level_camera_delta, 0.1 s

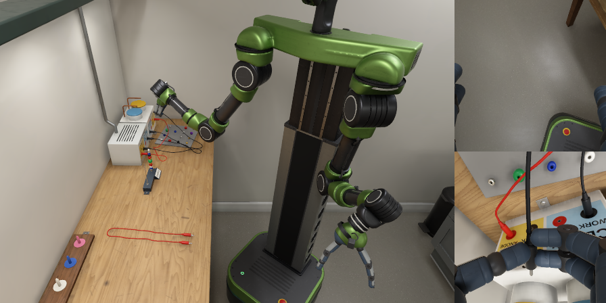R -358 820 1522, -28 93 23, -35 12 -93, 1, tips 0 -9 125, 12 9 129, -12 10 130. L 376 808 525, -11 85 -52, -88 16 44, 126, tips 0 75 145, 12 -74 147, -12 -74 147. Base. Camera 961, 2 58 82, 100 -3 0

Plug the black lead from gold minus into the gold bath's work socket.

R501539515488467479499t500519485i500484490m500479486 L499500500 B500500500
